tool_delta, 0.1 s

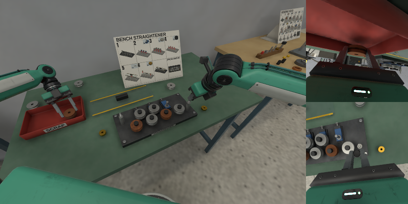R 181 390 404, -19 91 38, 90 1 43, 20. L -418 482 394, 46 70 -54, 76 0 65, 53. Camera 526, 0 72 69, 100 0 0

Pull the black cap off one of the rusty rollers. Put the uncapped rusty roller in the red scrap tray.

R500500500500500500489 L515500515500500500487
